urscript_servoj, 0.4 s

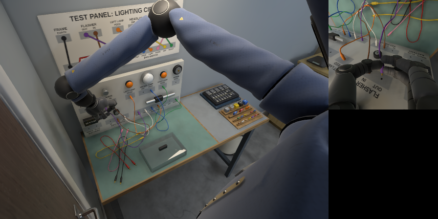R joints 103 -3 -125 81 -81 -8 87, 879 16 199, 36 -43 -83, 14 90 -41, 0, tips 0 -13 159, 15 4 161, -15 11 161. Torso joints 869. Base. Camera 110 247 912, 57 -47 -68, -62 -79 3
servoj([1.7913, -0.0512, -2.1778, 1.4194, -1.4074, -0.1315, 1.5123])
rq_move(255)
set_thumb([0.000, -0.013, 0.159])
set_index([0.015, 0.004, 0.161])
set_middle([-0.015, 0.011, 0.161])
set_torso([0.869])
set_base([0.000, 0.000, 0.0000])

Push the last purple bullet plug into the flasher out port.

servoj([1.7943, -0.0516, -2.1883, 1.4178, -1.3948, -0.1302, 1.5055])
set_thumb([0.000, 0.000, 0.151])
set_index([0.015, -0.007, 0.154])
set_middle([-0.015, -0.001, 0.154])
set_base([0.000, 0.000, 0.0003])
